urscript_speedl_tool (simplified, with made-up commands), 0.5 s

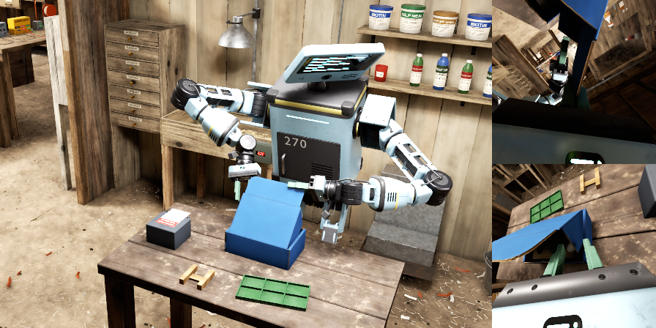R 25 880 1697, -2 65 -76, -93 26 25, 35. L 188 802 1644, -93 8 35, -30 -72 -62, 3. Base. Camera 1032, 2 40 91, 100 -4 0

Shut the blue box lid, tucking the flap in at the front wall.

right: speedl(in_tool([0.000, 0.085, -0.060, 0.49, -0.47, 0.05]), a=5)
right: rq_move(18)
left: speedl(in_tool([0.000, 0.000, 0.000, 0.00, 0.00, 0.00]), a=5)
left: rq_move(254)
set_base([0.000, 0.000, 0.000])
